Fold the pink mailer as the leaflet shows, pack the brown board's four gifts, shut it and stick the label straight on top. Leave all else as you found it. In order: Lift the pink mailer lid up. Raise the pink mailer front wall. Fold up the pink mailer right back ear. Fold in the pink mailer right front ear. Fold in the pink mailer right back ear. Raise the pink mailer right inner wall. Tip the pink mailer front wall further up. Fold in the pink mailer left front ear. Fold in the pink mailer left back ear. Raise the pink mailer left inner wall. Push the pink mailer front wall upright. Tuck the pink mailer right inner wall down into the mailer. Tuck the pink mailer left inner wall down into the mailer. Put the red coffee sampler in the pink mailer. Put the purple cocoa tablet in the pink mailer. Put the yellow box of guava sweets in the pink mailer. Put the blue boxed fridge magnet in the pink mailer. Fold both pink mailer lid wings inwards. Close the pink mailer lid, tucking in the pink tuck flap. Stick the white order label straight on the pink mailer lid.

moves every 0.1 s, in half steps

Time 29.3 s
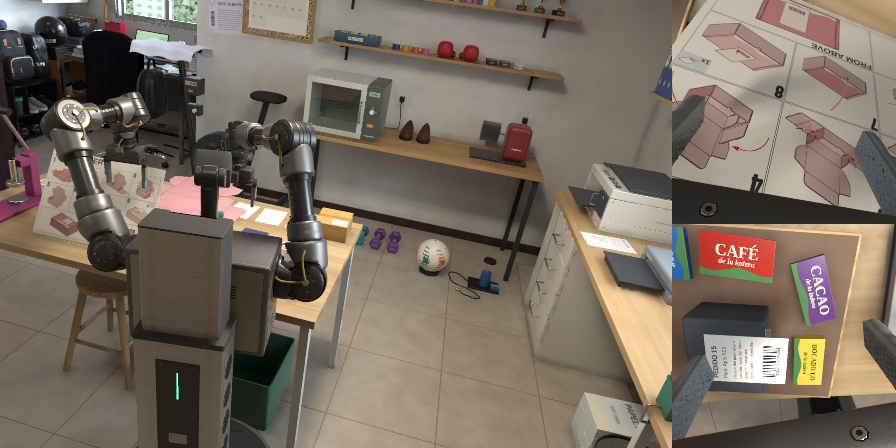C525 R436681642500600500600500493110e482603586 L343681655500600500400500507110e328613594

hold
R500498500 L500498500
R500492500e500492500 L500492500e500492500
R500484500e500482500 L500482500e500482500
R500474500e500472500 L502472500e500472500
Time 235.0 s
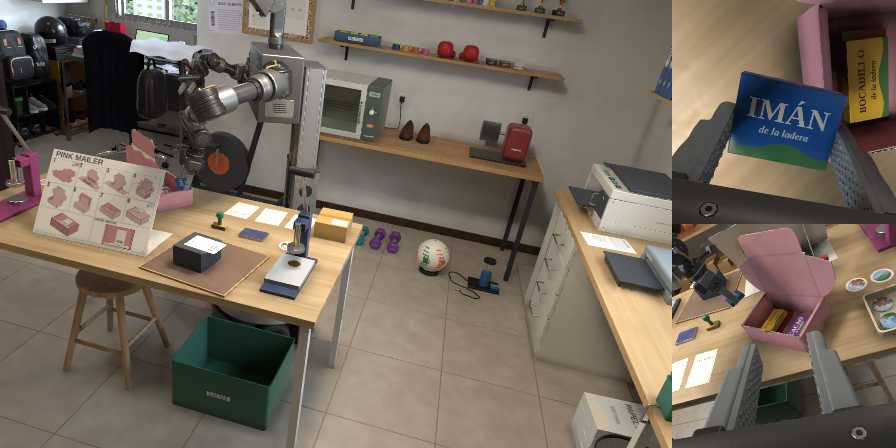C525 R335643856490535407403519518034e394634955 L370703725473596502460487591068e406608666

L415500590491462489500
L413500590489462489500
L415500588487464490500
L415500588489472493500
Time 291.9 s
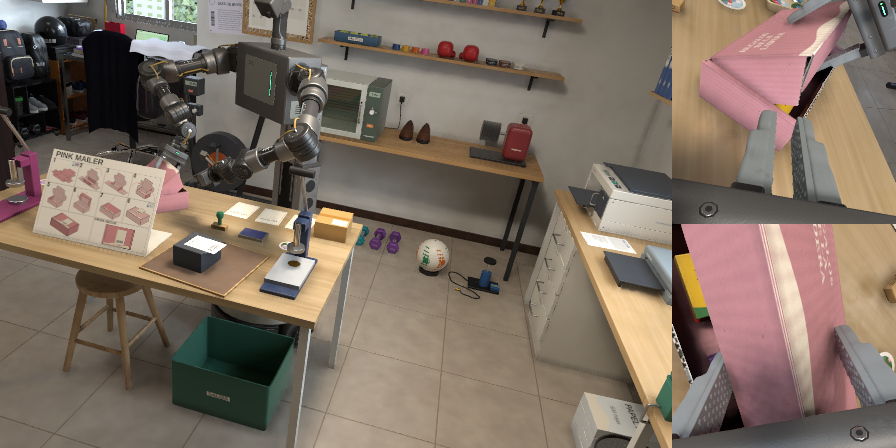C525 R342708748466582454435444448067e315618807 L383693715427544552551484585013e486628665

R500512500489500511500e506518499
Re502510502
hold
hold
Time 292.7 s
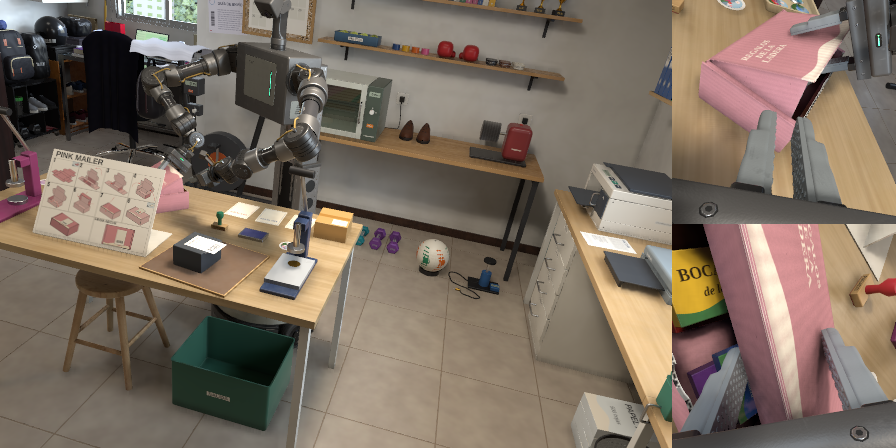C525 R342712748452566443447426458054e318624805 L382693715427544552551483585013e486628665

R500516500484500520490 L500500498
R498514500488500516500
R500510500493500509508
hold
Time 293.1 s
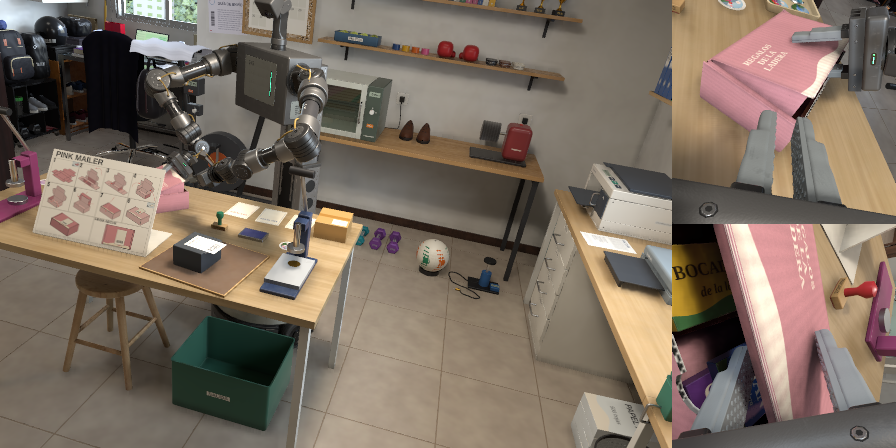C525 R342714748445556438456418465046e325623794 L383693715427544552551483585013e486628665

hold
hold
R500500500500500500500
hold
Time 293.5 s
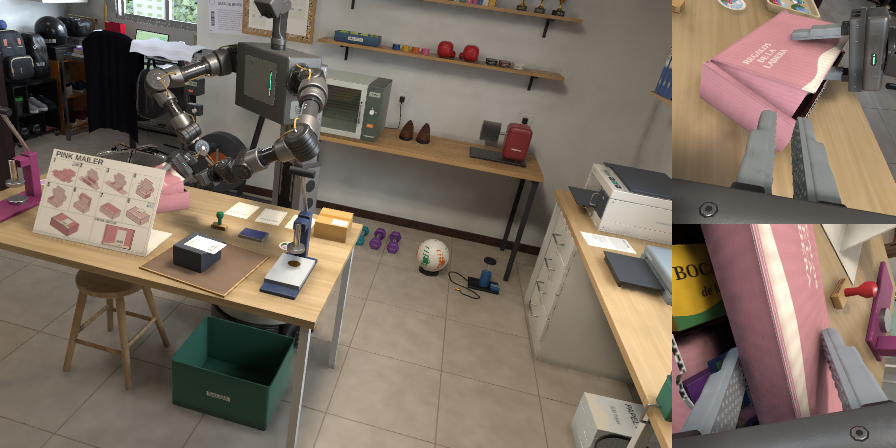C525 R342714748445556438455418465054e325624795 L382693715427544552551483585013e486628665

hold
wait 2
R502506502502500498500
R504510503505500495500
R509510505514500482500
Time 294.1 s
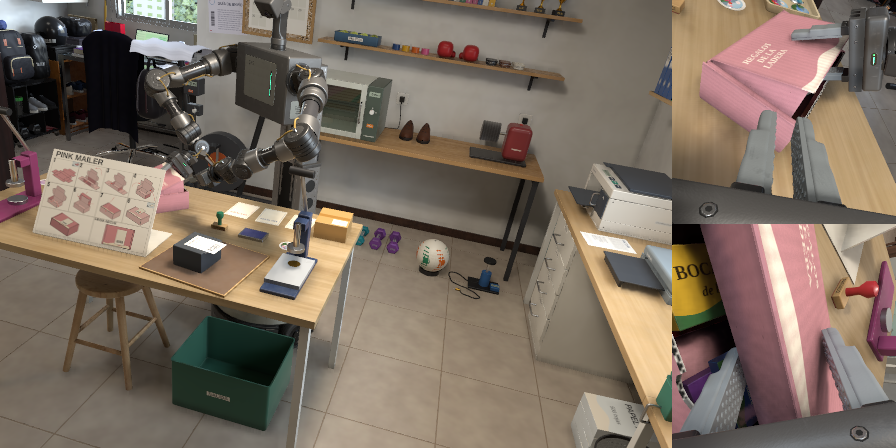C525 R342714748446557439455419464055e324624795 L382692715427544552551483585013e486628665

R511508507522500469505
R511504507527500462500e459540602
R509500507529500460508e475530572
R507496507531500458500
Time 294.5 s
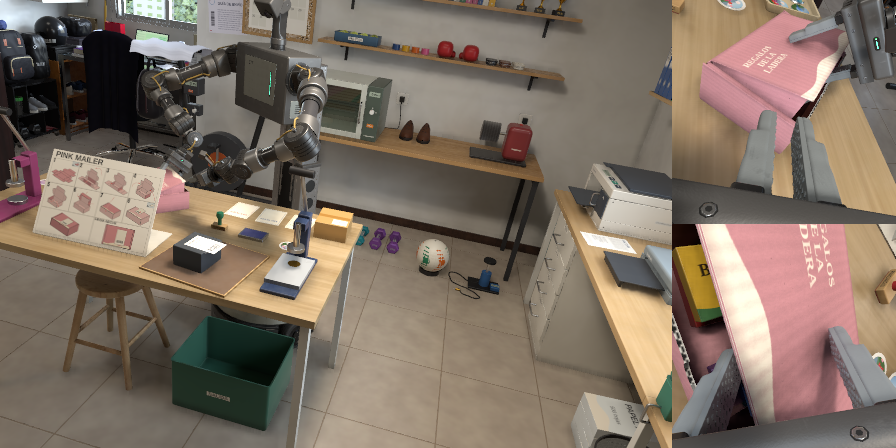C525 R344714749462578450438439451065e317630812 L382693715427544552551483585013e486628665

R507496507533500457504
R507494507534500455500
R509492507536500453513
R511492511534500455500
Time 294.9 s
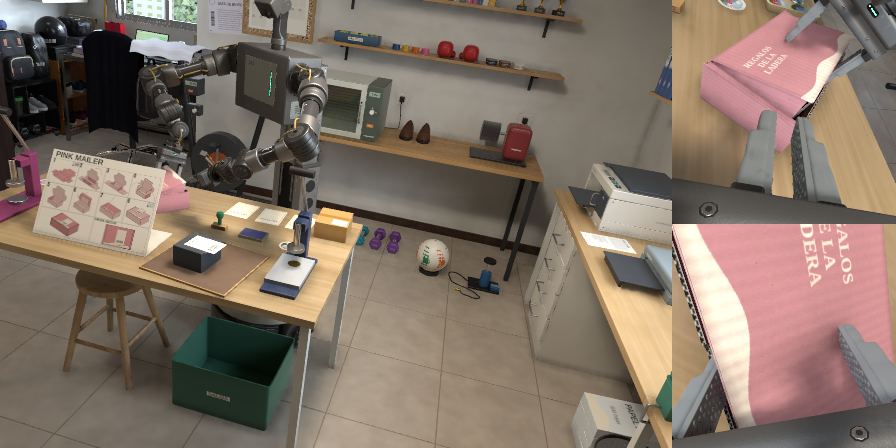C525 R346713751488595471424473440082e314624813 L382693715427544552551483585013e486628665

R513492510529500462518
R518498512520500471500
R516500512514500482507
R513508510507500491500
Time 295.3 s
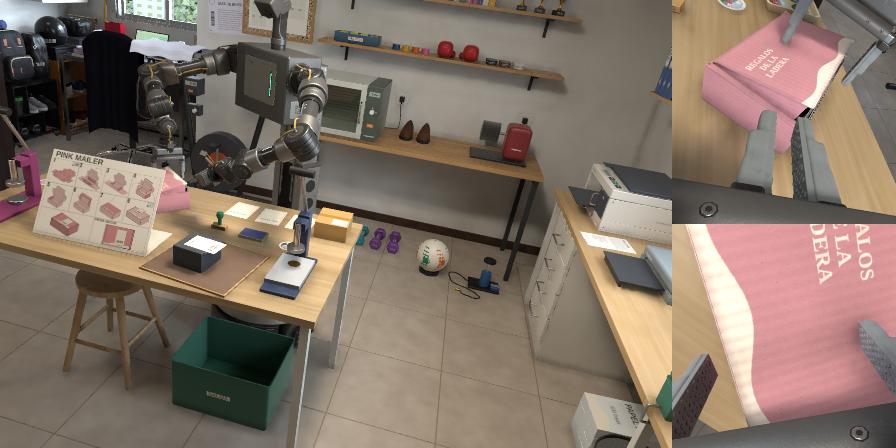C525 R349711753508599486421498438104e314621811 L382693715427544552551483585013e486628665

R511516507503500496500
R506520503
R504520503
R502518502
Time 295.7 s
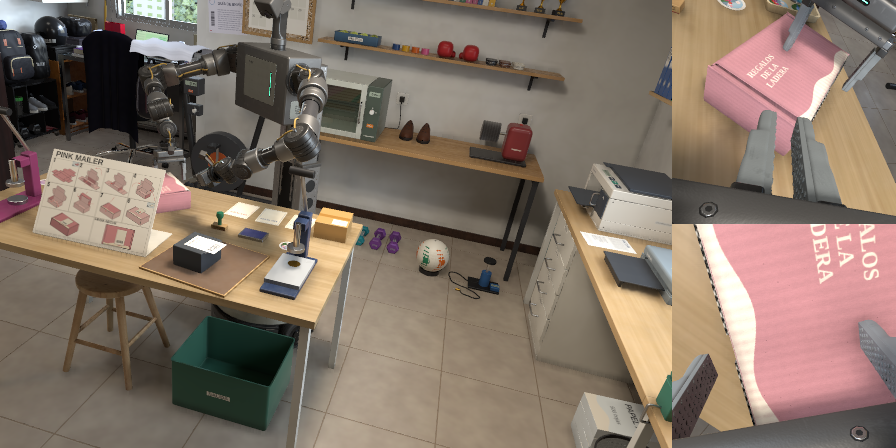C525 R350714754509599487421499438104e315623811 L382693715427544552551483585013e486628665

R502516502
R502514502
hold
hold
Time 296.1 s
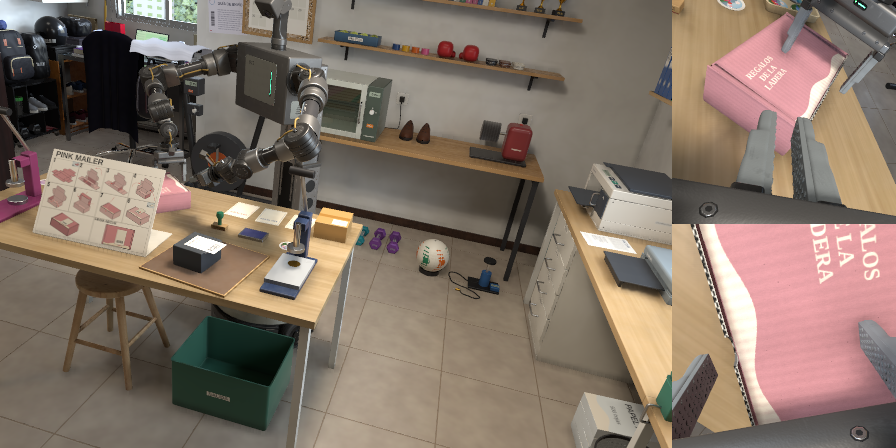C525 R350715754508599486421498438104e315624812 L383692715427544552551483585013e486628665

R502484502e496482497 L522458501509496505500
R503454506501500494492e487464506 L552420499515490508517
R503414520487506492500 L585418485517488510500
R503390542472510489500 L603444472517488510500
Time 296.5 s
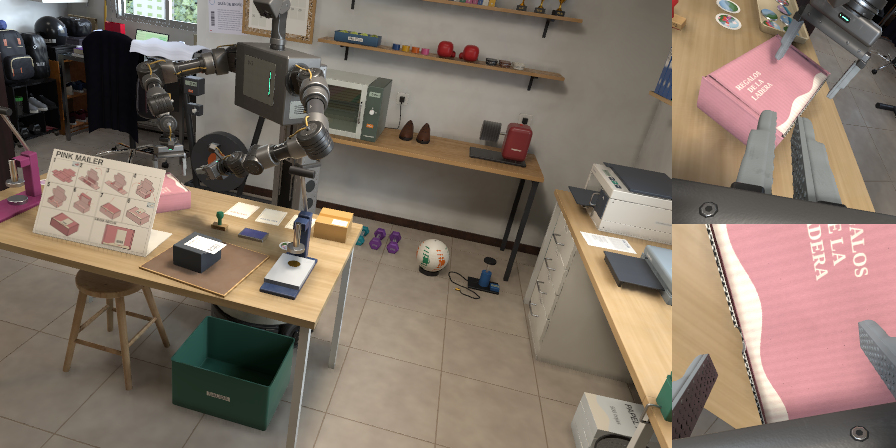C525 R350706755511598483420498440103e311618816 L392681713422536551547478586014e500624665

R481386555464512485500 L612464461517490508500
R455392556457512479492 L611472457517490504500
R437400555452514474500 L611476453516492500500
R432402553447514469492 L613478453514492498500
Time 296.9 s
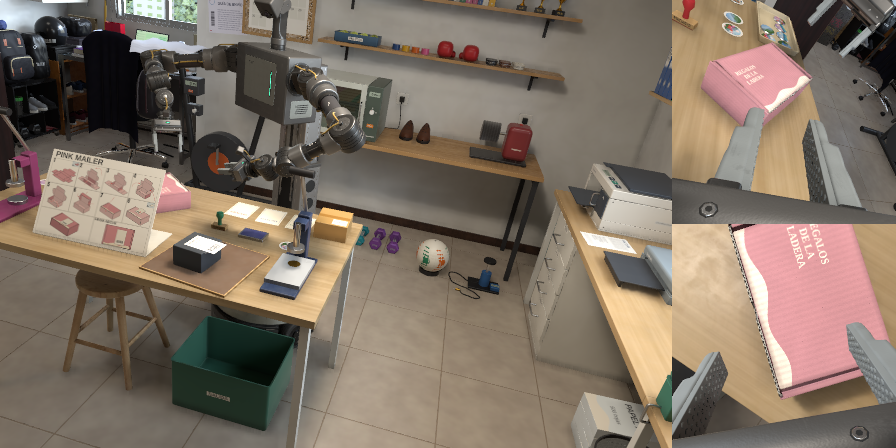C525 R343684767520587455414493449088e304612853 L415674705418528549541470586030e525616670

R432400551443514465500e538478711 L615478453511492492500
R436404551443512465492 L617478452508492487500
R456436534461508477500 L617476450506492483500
R481476513483502490492 L613478451505492479500
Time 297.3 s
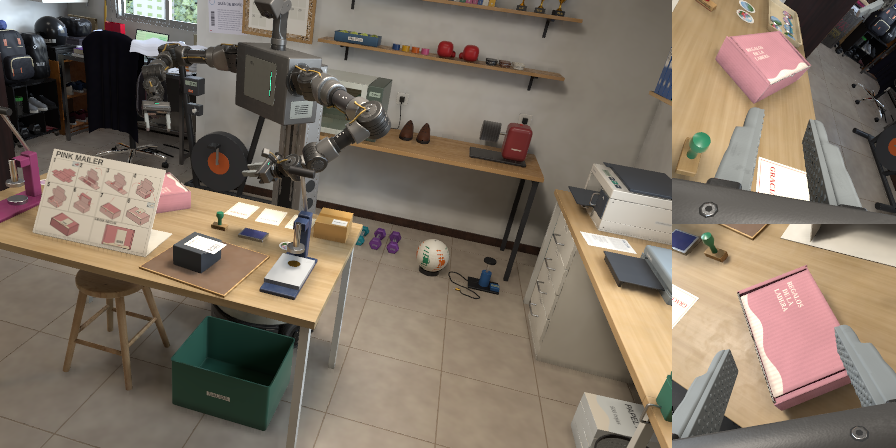C525 R331666776532560427409496458072e312608888 L439669695417532545532462587030e545604680

R496498497 L612480449503492473500
R497502494500500500492 L612480449498492470500
L613478451496492466500e559452563
R501498504500500500492 L617474452493492461500e550460562
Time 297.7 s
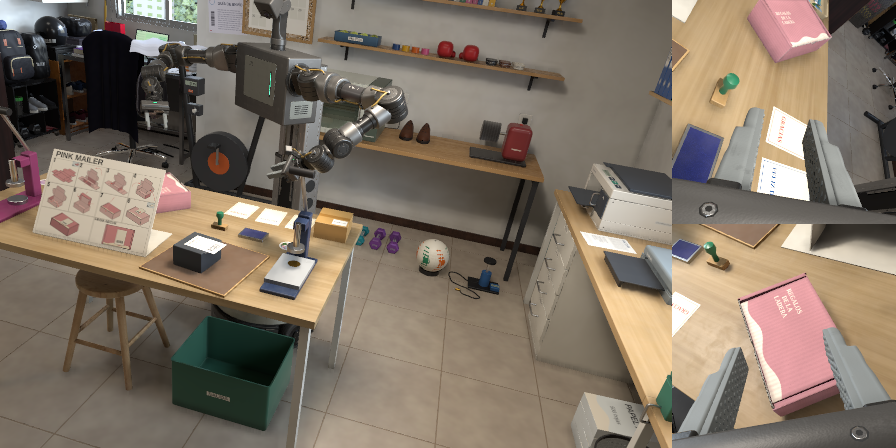C525 R330666776532559426409497458056e312608888 L462665685422549540518457588030e559592693

R501500504 L615474453490490457500
R500500500500500500492 L615478451488490455500
L614478449486488453500
R500500498500500500492 L607480452486490457500
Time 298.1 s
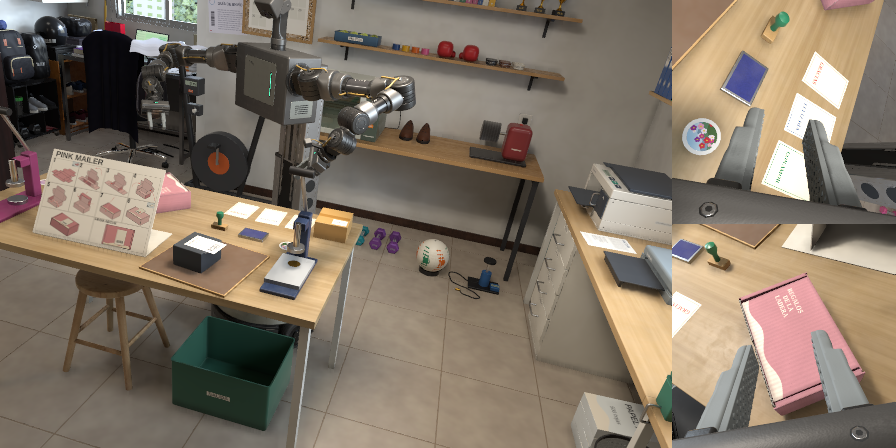C525 R330666776532559426409497458040e312608888 L483661676436570531501460592030e565583703

L569486471492494471500
L529494490
hold
hold
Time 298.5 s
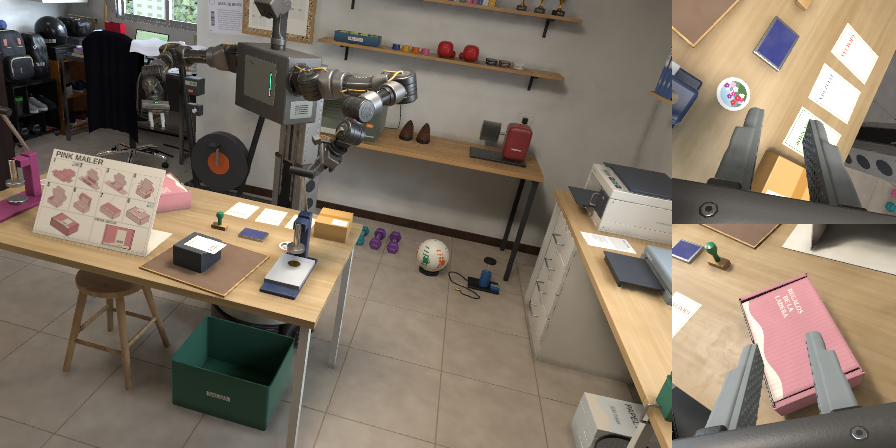C525 R330666776533559426409497458032e312608888 L495658671448581525491466594030e566580705

hold
R500500500500500500497
L485500522
L460500562e514506518
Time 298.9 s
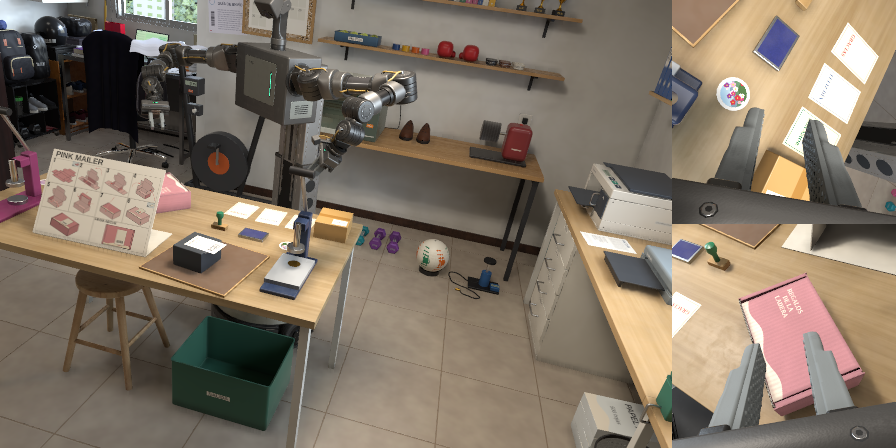C525 R330666776533559426409497458029e312608888 L494658673448581525491466593030e566580705

L455500572e515508520
L474498546
hold
hold
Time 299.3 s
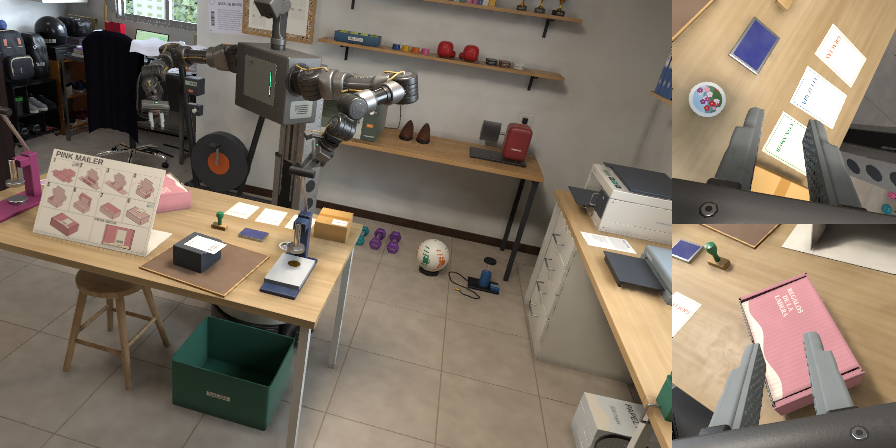C525 R330666776533559426409497458029e312608888 L488658683448582525491466594030e568581707

hold
hold
B500500499
B500500493
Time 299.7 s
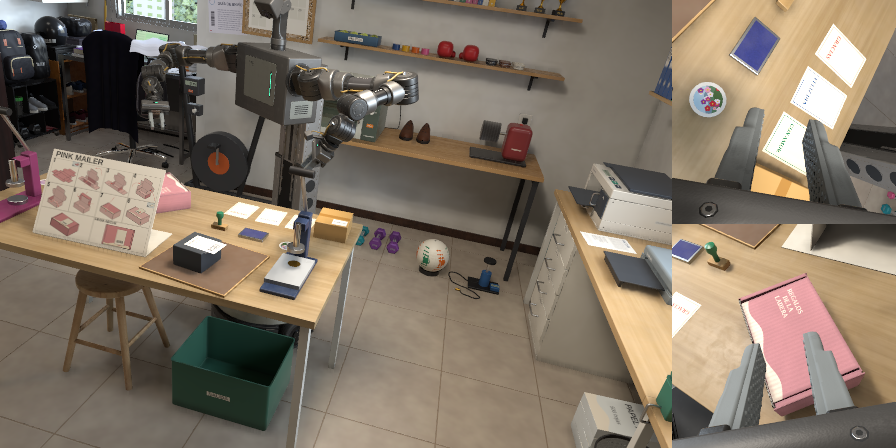C525 R330666776532559426409497458029e312608888 L488658682448581525491466594030e568581707

B500500481
L498500498 B500500467
R498500502 B500500453
L496500501 B500500442
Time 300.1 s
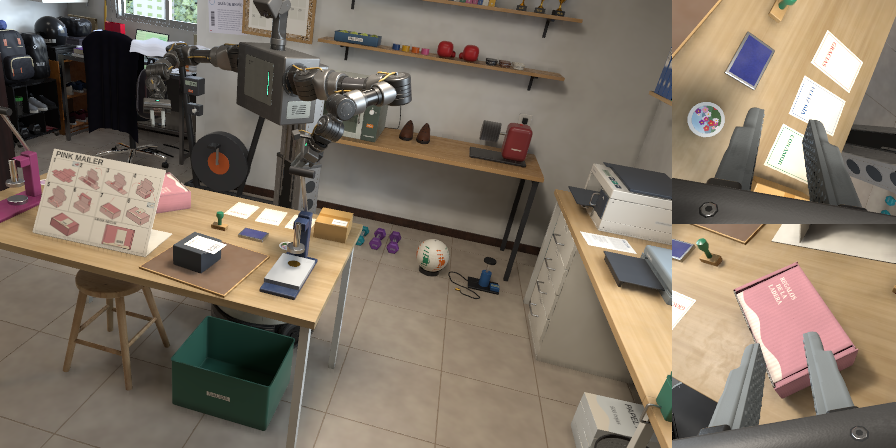C525 R328666787526559424406497466029e319608900 L476658680450581529499466594030e558581698

R499500504500502500500 B500500433
B500500428
R500500502 B500500423
L500500500 B500500422
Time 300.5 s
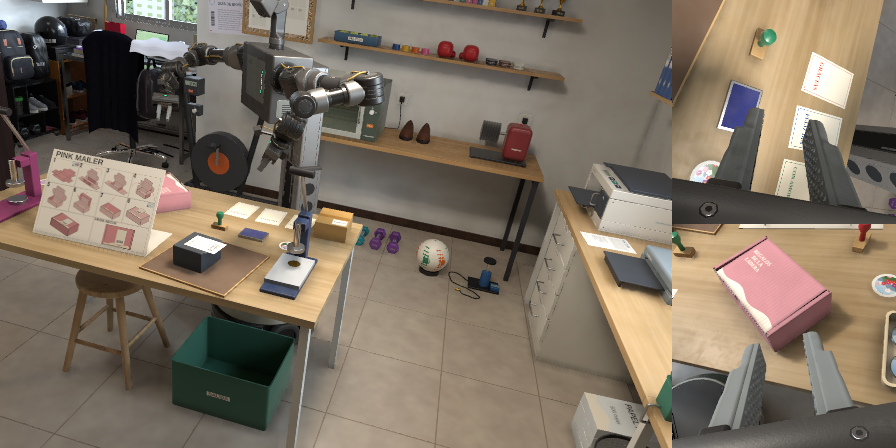C525 R325666814509559420401497487029e340608927 L448658678457581539519466592030e532581679

B500500425
B500500429
B500500434
B500500444
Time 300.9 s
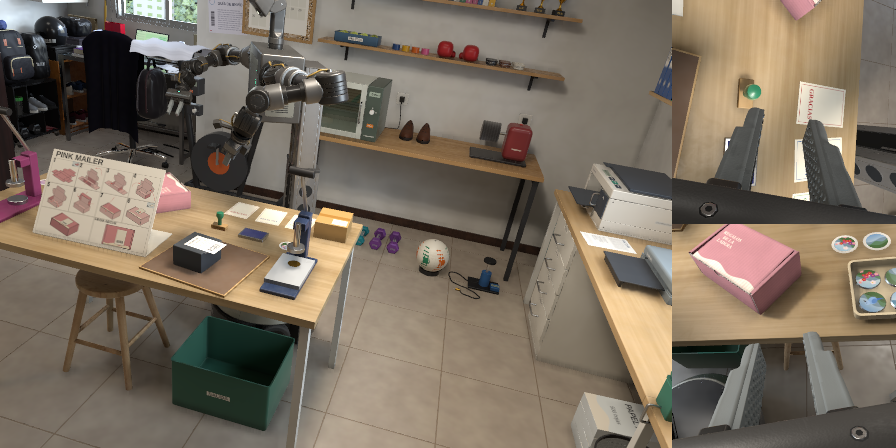C525 R327666839494559419400497506029e367608949 L422658682465582547536466587030e501581666

B500500456
B500500468
L502500498 B500500482
R499500496 L504500497
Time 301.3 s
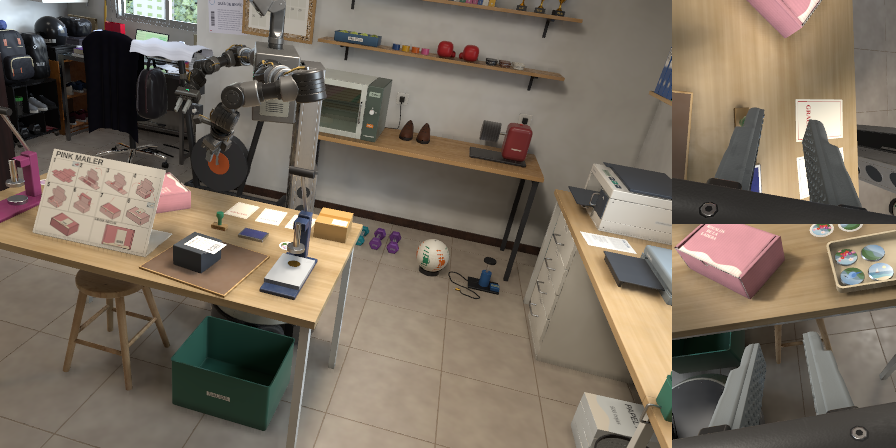C525 R331666855484559421402497518029e381608957 L406658687472582550546466582030e486581662

hold
hold
hold
R500500500
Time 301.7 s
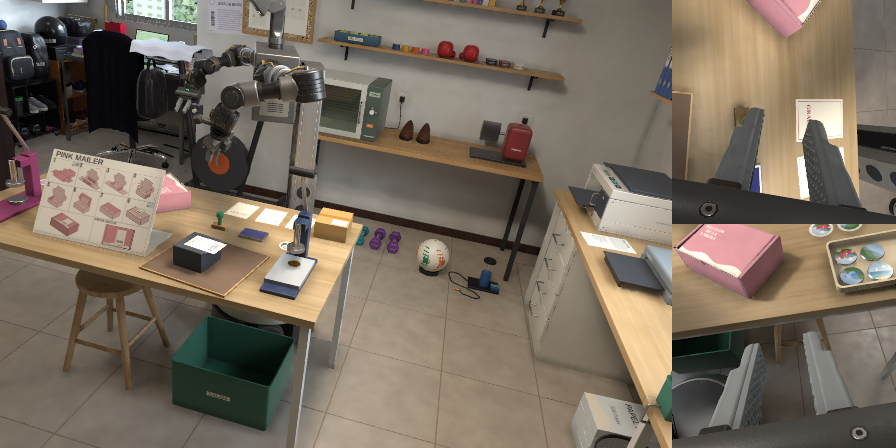C525 R331666854484559421402497518029e381608957 L407658687471581550546466582030e486581662

hold
hold
hold
R500508500e500508500 L500508500e500508500
R500522500e500522500 L500522500e500522500
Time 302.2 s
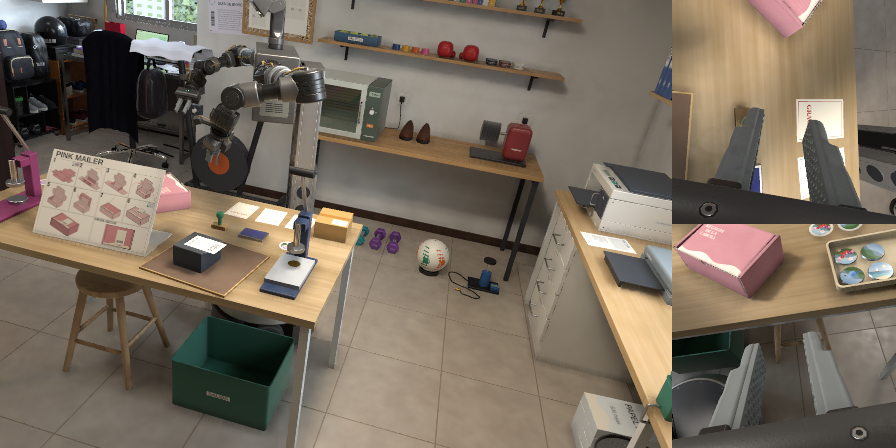C525 R331667854484559421402497518029e380609957 L407660687471581550546466582030e487581662

R500538500e500538500 L500536500e500538500
R500550500e500546500 L500548500e498544500
R500558500e500552498 L500558500e496548499
R500548500e500546500 L500550500e498544498
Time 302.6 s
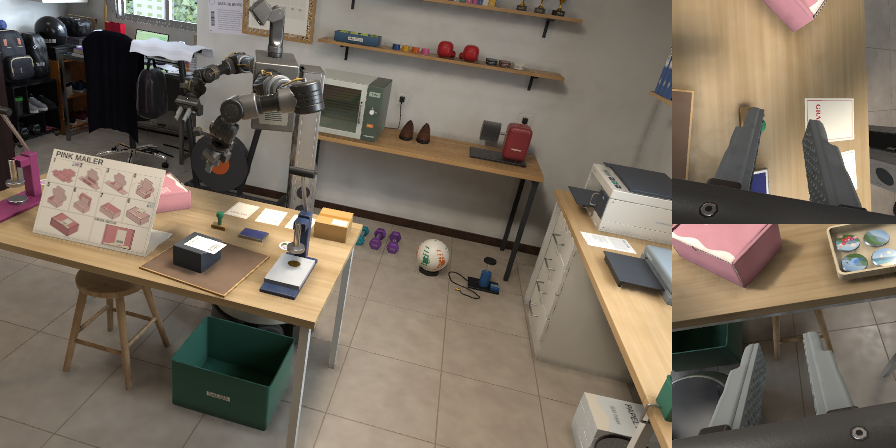C525 R331678854484559421402497518029e380618956 L407670687471581550546466582030e486590662

R500542500e500542500 L500544500e500542500
R500540500e500542500 L502542500e502542500
R500538500e500538500 L500538500e500540500
R500538500e500538500 L500536500e500538500
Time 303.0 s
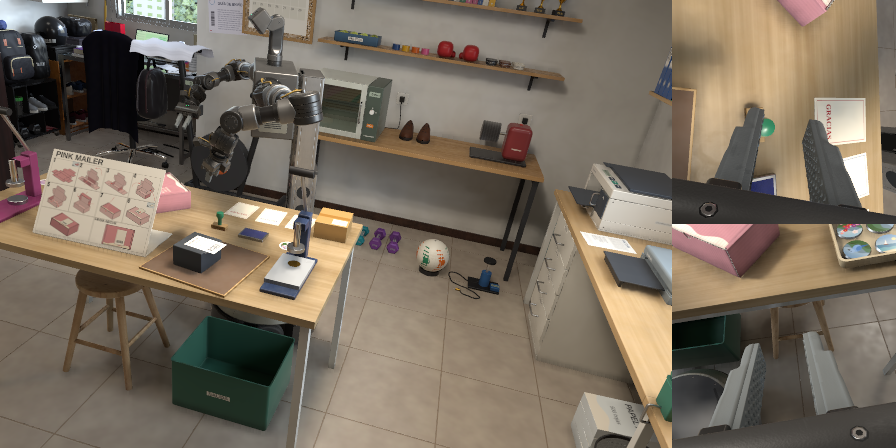C525 R331686854484559421402497518029e380626956 L407678687471581550546466582030e486598661

R500536500e500538500 L500536500e500538500
R500530502e502534502 L500530500e502536502
R500514500e502522502 Le504526503
hold
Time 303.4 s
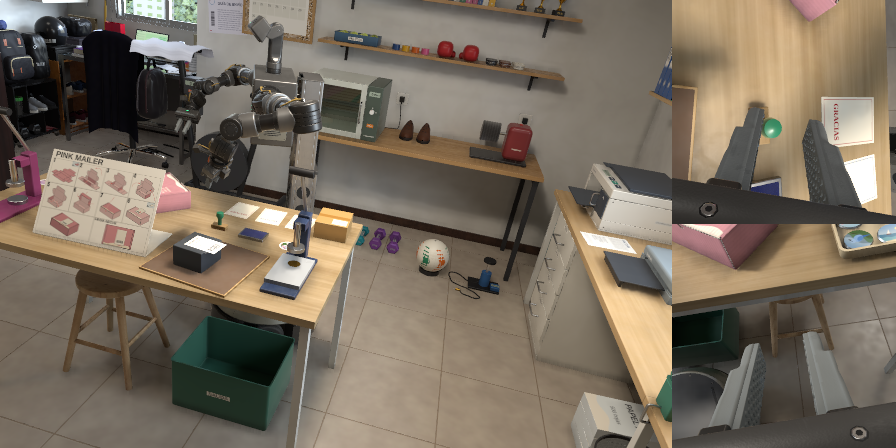C525 R331691854484559421402497518029e380633957 L407683687471582550546466582030e487606662

hold
hold
hold
R500502500 L513498464528488498500
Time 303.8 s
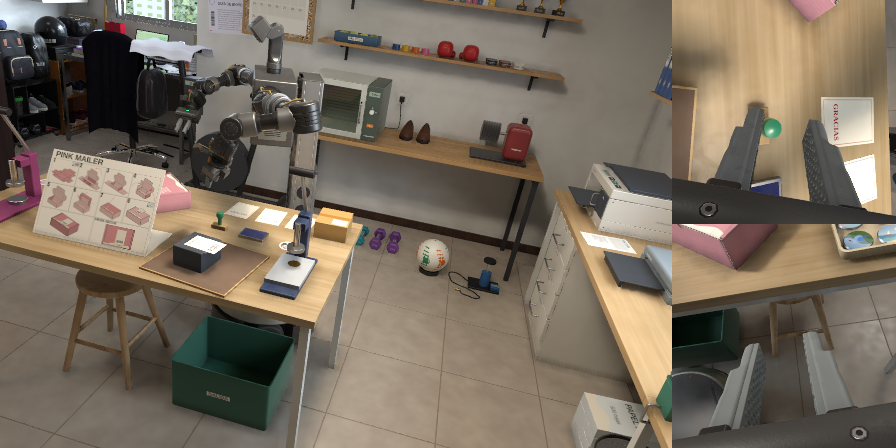C525 R331690854484559421402497518029e380633957 L407683687471581552546464581030e487606662

L527492426554474499500
L535488401568468497500
L537488398568470493500
L529490415553476489500
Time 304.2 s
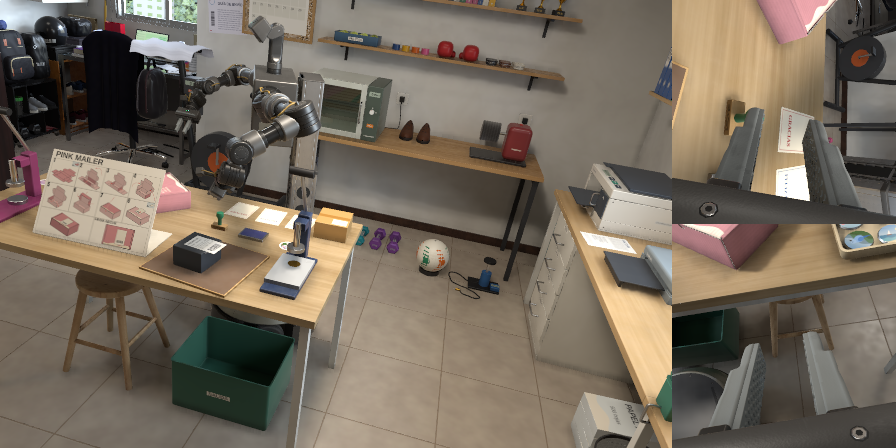C525 R331690854484559421402497518029e380633957 L414681667459552575528428564030e484607660

L522494437537484487500
L518494449529486488500
L518494449527486488500
L522500437526484482500
